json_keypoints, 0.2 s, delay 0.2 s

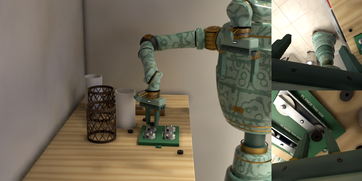R 430 -248 949, 0 0 -100, 19 -98 0, 34. L 517 253 1280, 0 0 -100, 0 -100 0, 110. Base. Camera 1572 1026 1593, -61 -74 -28, -77 63 0
{"right": {"points": [430.2, -248.1, 1068.8, 425.3, -221.9, 948.8, 435.6, -274.7, 948.9]}, "left": {"points": [517.3, 252.9, 1399.6, 517.2, 187.8, 1279.6, 517.1, 317.8, 1279.6]}, "base": [0.0, 0.0, 0.000]}

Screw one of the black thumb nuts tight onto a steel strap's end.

{"right": {"points": [430.5, -248.0, 1069.0, 430.6, -229.3, 949.0, 430.7, -267.1, 949.0]}, "left": {"points": [517.2, 252.8, 1399.6, 517.2, 187.7, 1279.6, 517.1, 317.7, 1279.6]}, "base": [0.0, -0.1, 0.000]}
